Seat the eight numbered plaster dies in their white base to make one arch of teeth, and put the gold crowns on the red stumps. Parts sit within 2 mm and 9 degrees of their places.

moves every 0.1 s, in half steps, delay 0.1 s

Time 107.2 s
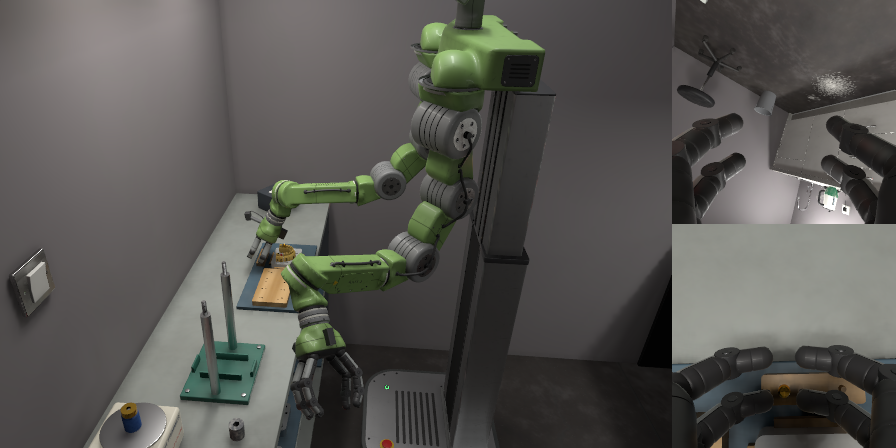C529 R439726602456590504509500600012t518486631i518515631m482516631r482485631e542663612 L501691419523564427583526550066t518541647i518459647m482459647r482541647e548666509

Rt500503500i500495500m500495500r500505500
Rt500503500i500495500m500495500r500505500
Rt500503500i500495500m500495500r500505500
Rt500504500i500495500m500500499r500500499
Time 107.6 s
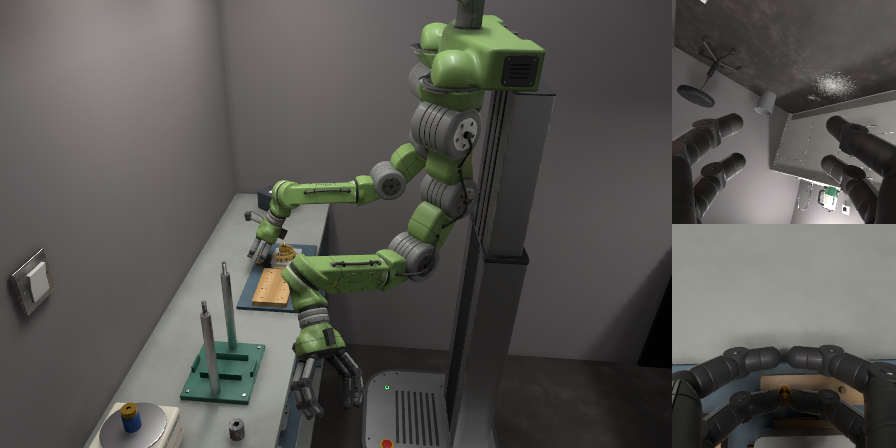C529 R439726603456590504509500600002t518491631i518509631m482511631r482490631e542663612 L501691419523564427583526550066t518541647i518459647m482459647r482541647e548666509

Rt500500499i500499499m500498499r500502499
Rt500500498i500497497m500496497r500504497
Rt500500498
Ri500498498
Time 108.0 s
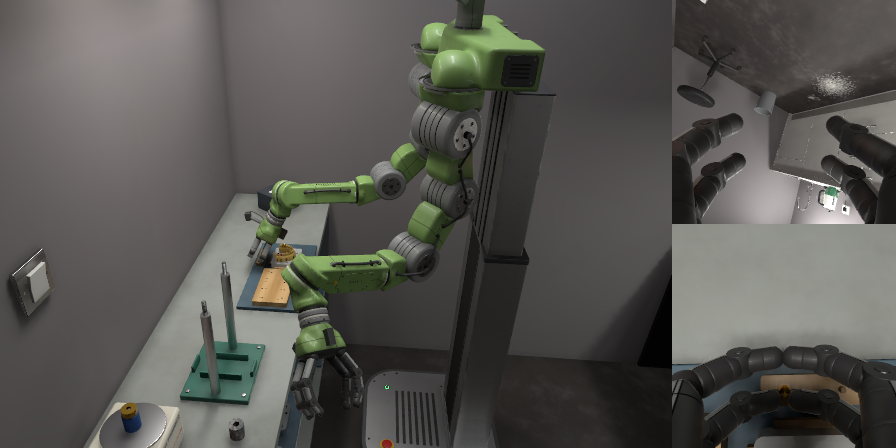C529 R439726603456590504509500600000t518492631i518507631m482511631r482490631e542663612 L501691419523564427583526550066t518541647i518459647m482459647r482541647e548666509

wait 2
R503494500
R503488500
R501480502
R504474502
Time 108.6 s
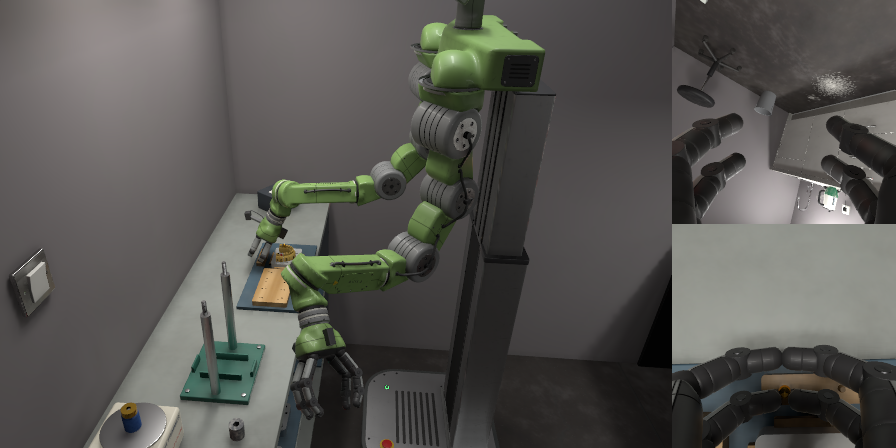C529 R439725602456590504509500600000t518492630i518506629m482510631r482490631e543663612 L501691419523564427583526550066t518541647i518459647m482459647r482541647e548666509

R517466498
R534462497
R557470496
R574480494
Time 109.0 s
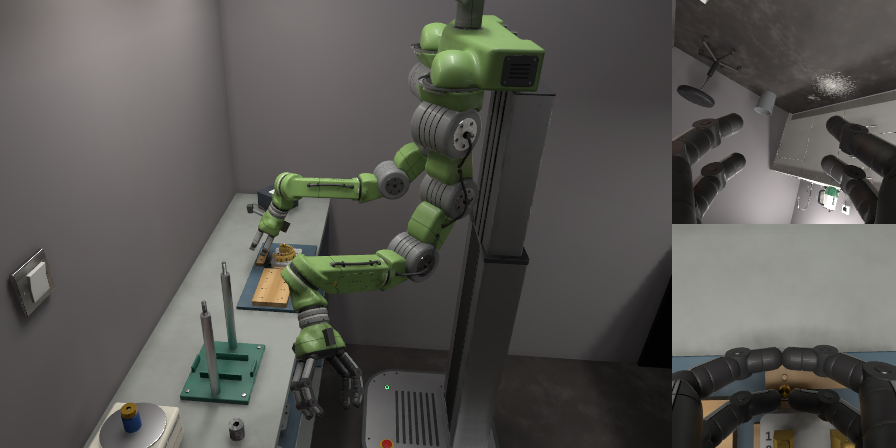C529 R441719602456590504509500600000t518492630i518506629m482510631r482490631e546662612 L501691419523564427583526550066t518541647i518459647m482459647r482541647e548666509

R569494494
R547504497
R523508499
R507506499
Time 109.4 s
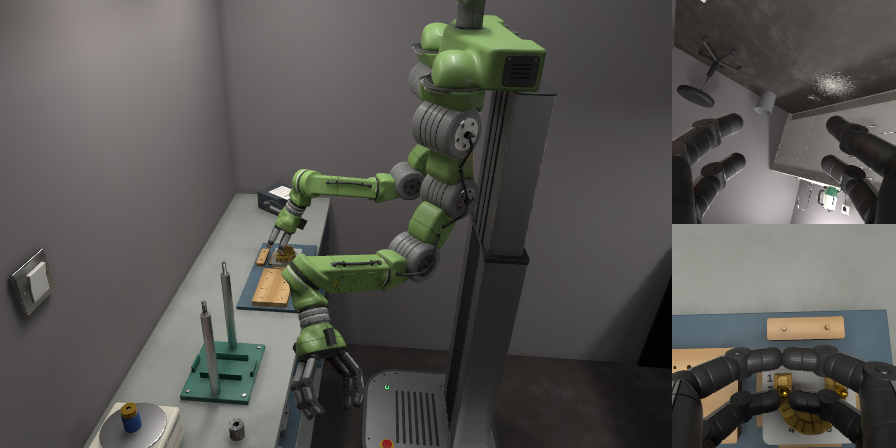C529 R455716601456590504509500600000t518492630i518506629m482510631r482490631e558664614 L501691419523564427583526550066t518541647i518459647m482459647r482541647e548666509

hold
hold
hold
hold
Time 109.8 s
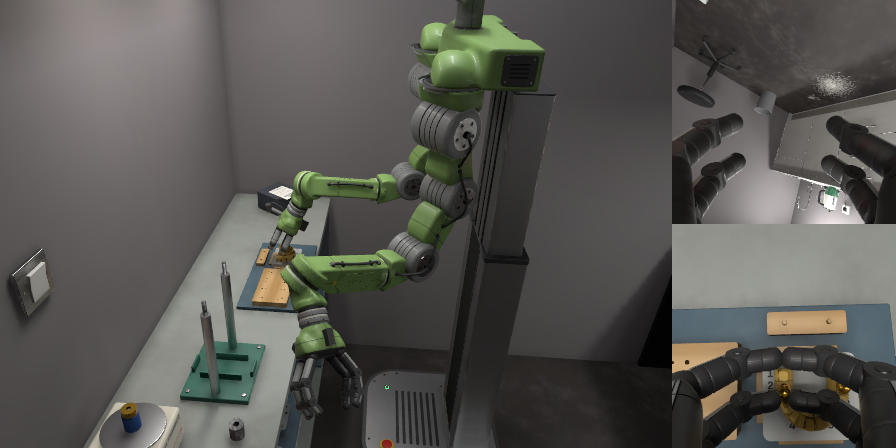C529 R455717600456590504509500600000t518492630i518506629m482510631r482490631e559664614 L501691419523564427583526550066t518541647i518459647m482459647r482541647e548666508

hold
R501500502
hold
hold
R501500502
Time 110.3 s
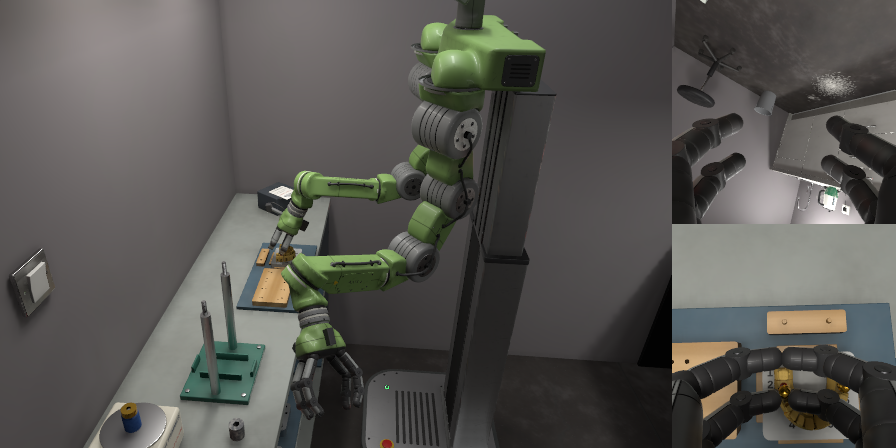C529 R455717601456590504509500600000t518492630i518506629m482510631r482490631e559664614 L501691419523564427583526550066t518541647i518459647m482459647r482541647e548666509

R501502502
R501504502
R500504500
R500504500
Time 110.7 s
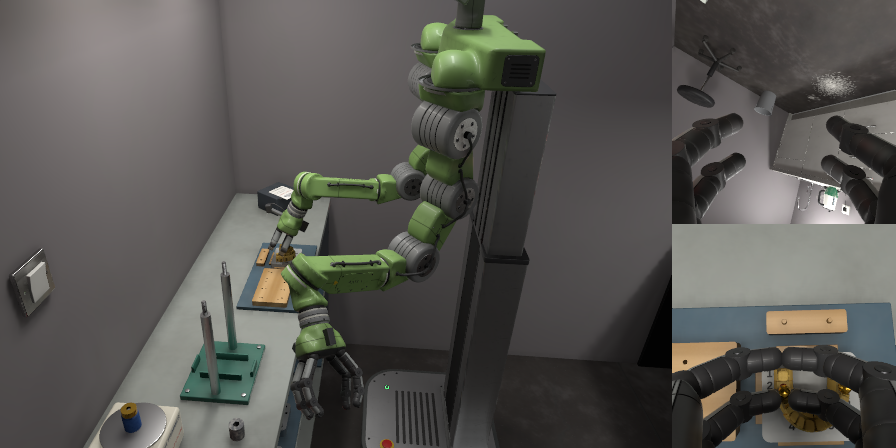C529 R455718601456590504509500600000t518492630i518506629m482510631r482490631e558664614 L501691419523564427583526550066t518541647i518459647m482459647r482541647e548666509

R501504502
R501506502
R503506500
R503504500
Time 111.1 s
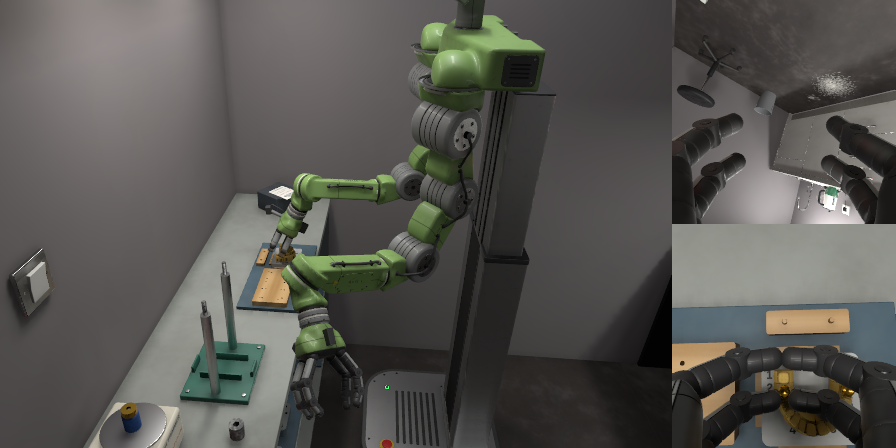C529 R455719600456590504509500600000t518492630i518506629m482510631r482490631e558664614 L501691419523564427583526550066t518541647i518459647m482459647r482541647e548666509

R503504503
hold
R501500502
hold
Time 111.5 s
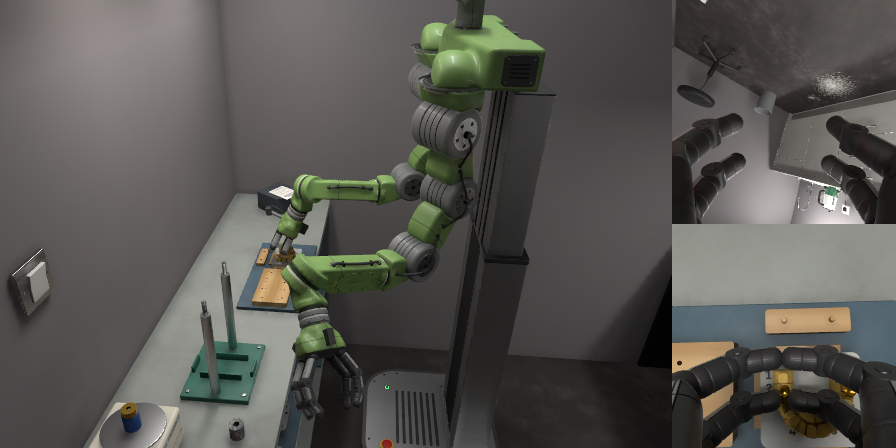C529 R455720601456590504509500600000t518492630i518506629m482510631r482490631e558664614 L501691419523564427583526550066t518541647i518459647m482459647r482541647e548666509

hold
hold
Rt500499500i500501500m500497498r500502498
Rt500495500i500506500m500502499r500498499
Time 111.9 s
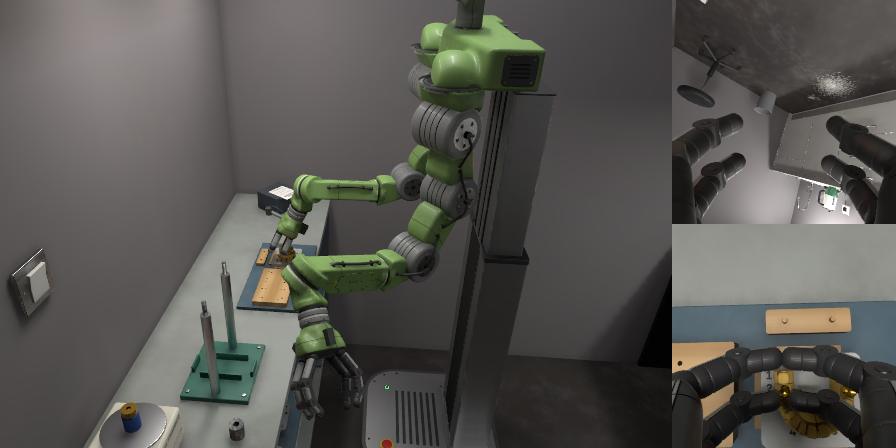C529 R455720600456590504509500600000t518492630i518506629m482510631r482490631e558664614 L501691419523564427583526550066t518541647i518459647m482459647r482541647e548666509

Rt500491502i500510501m500506500r500494500
Rt500492501i500510501m500507500r500493500
hold
hold
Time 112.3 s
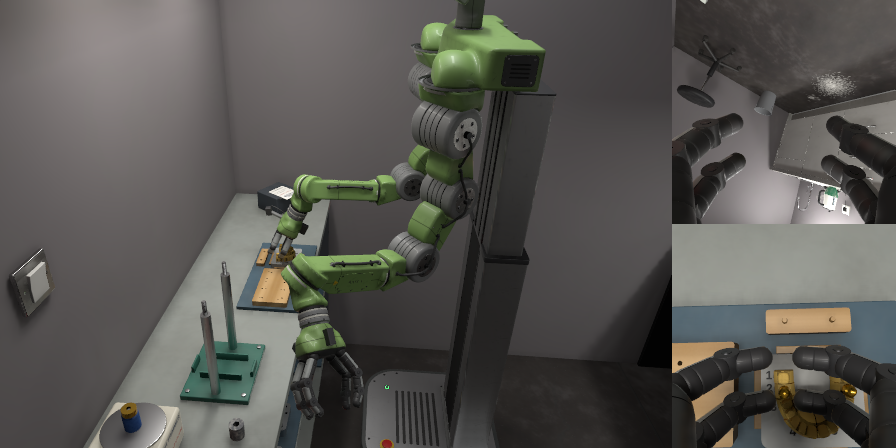C529 R455720600456590504509500600013t518485631i518514630m482515631r482485631e558664614 L501691419523564427583526550066t518541647i518459647m482459647r482541647e548666509

Rr500499500
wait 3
R503494500
R503488500
R501478502
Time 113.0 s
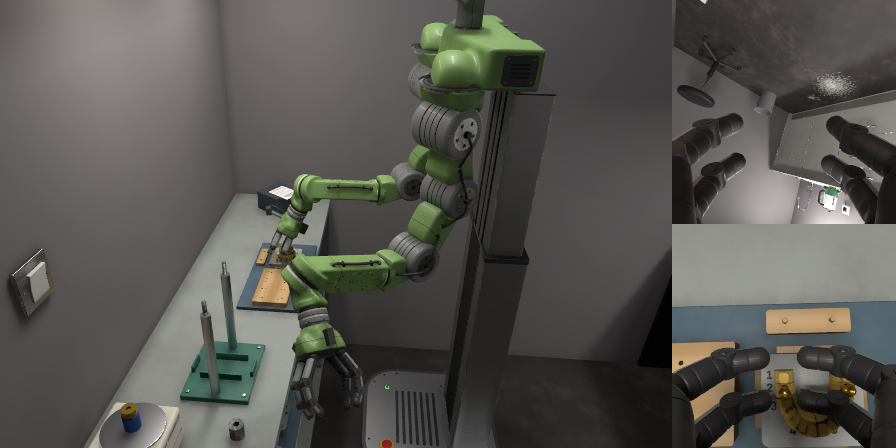C529 R455720600456590504509500600018t518483631i518517631m482517631r482483630e558664614 L501691419523564427583526550066t518541647i518459647m482459647r482541647e548666509

R501468502t500497500i500503500m500502500r500498500
R504456502500500506500t500492500i500508500m500508500r500492500
R508448501500500513500t500487501i500513500m500513500r500487500
R514440501501500520500t500485504i500517506m500517506r500483506
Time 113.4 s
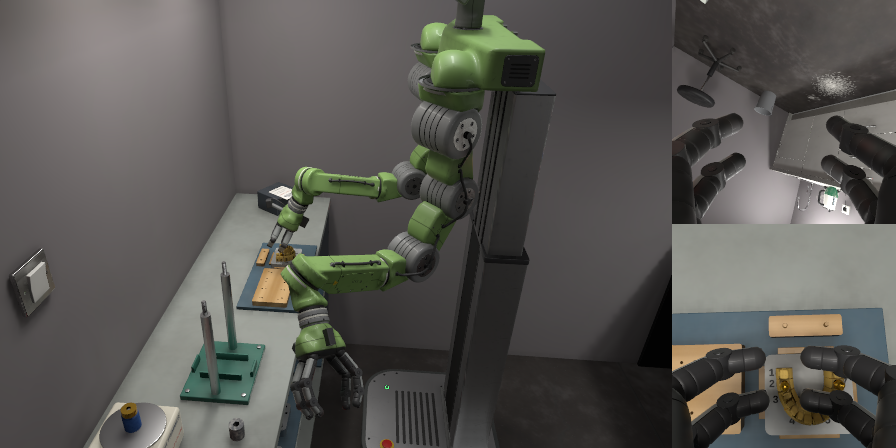C529 R455712600454588504509500600027t518478631i518522631m482521631r482479631e559663614 L501691419523564427583526550066t518541647i518459647m482459647r482541647e548666509

R520438499502500524500t500485510i500514511m500514511r500486511
R523440499503500529500t500490510i500510510m500510510r500490510
R526446499503500529500i500506506m500507506r500493506
R526456499502500524500t500498503
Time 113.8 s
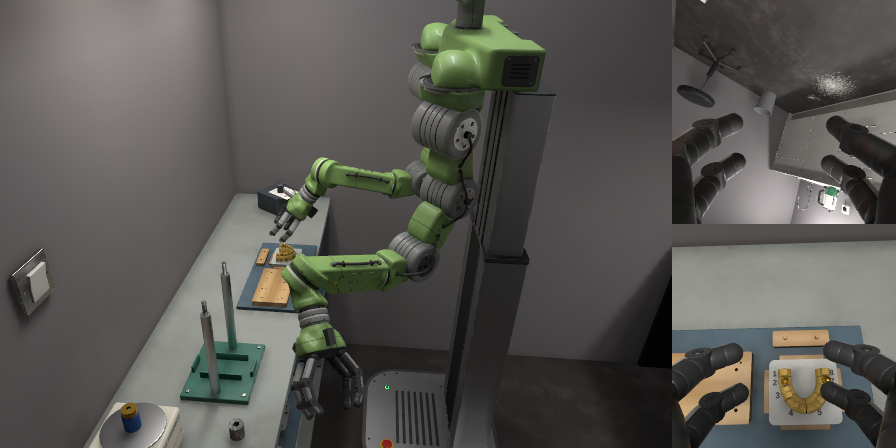C529 R459699600438579505509500600061t518461641i518538641m482538641r482462641e569663616 L501691419523564427583526550066t518541647i518459647m482459647r482541647e548666509

R521466500501500520500t500497501i500502501m500502501r500498501
R516478500502500514500t500499500
R511488501501500510500t500501499
R506494500t500501499
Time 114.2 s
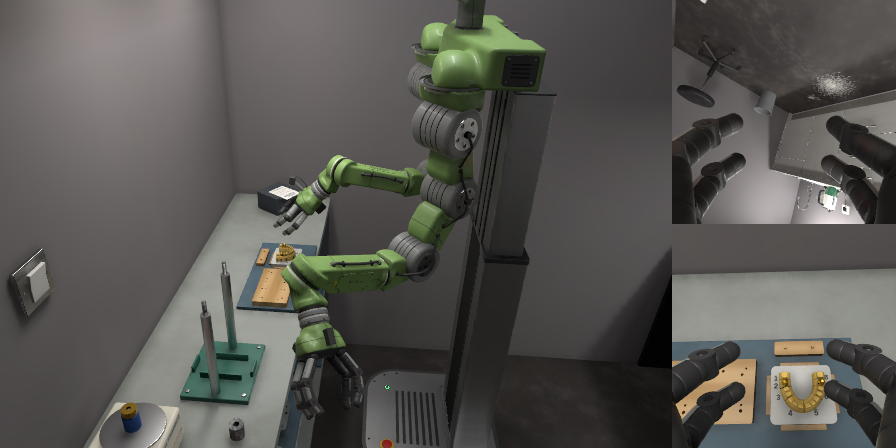C529 R462693600429570506509500600066t518459643i518541642m482541642r482459642e579663619 L501691419523564427583526550066t518541647i518459647m482459647r482541647e548666508

Rt500499500
hold
hold
hold
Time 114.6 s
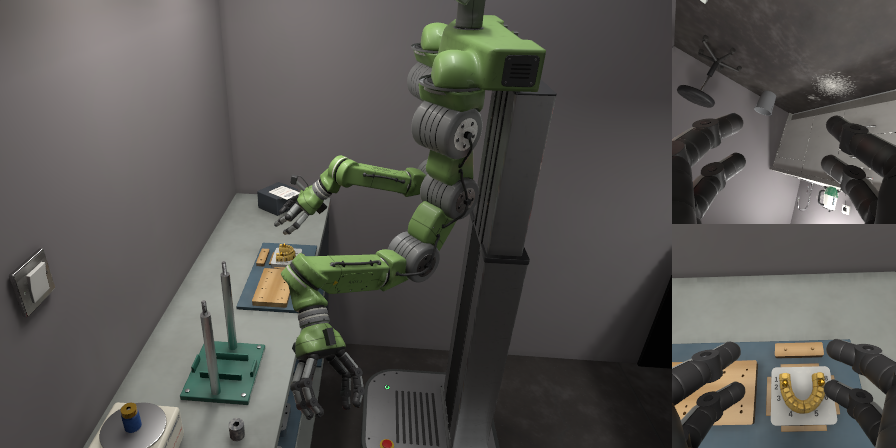C529 R463692600428569506509500600066t518459642i518541642m482541642r482459642e580663619 L501691419523564427583526550066t518541647i518459647m482459647r482541647e548666509

hold
hold
hold
hold
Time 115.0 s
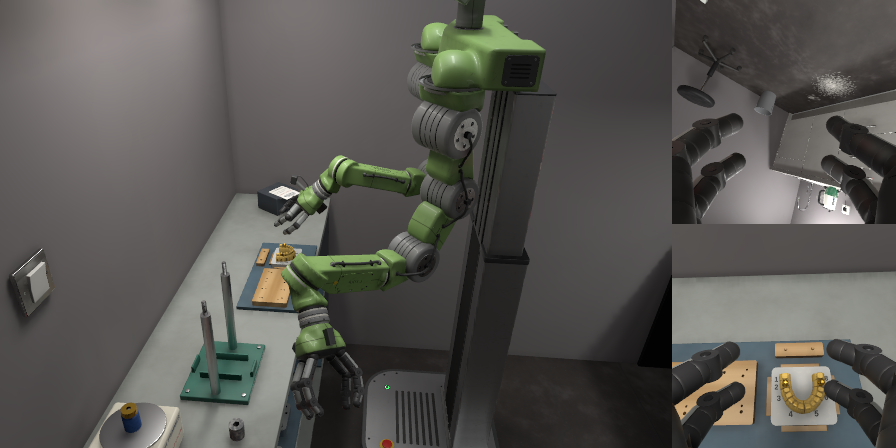C529 R463692600428569506509500600066t518459643i518541642m482541642r482459642e580663619 L501691419523564427583526550066t518541647i518459647m482459647r482541647e548666508

done
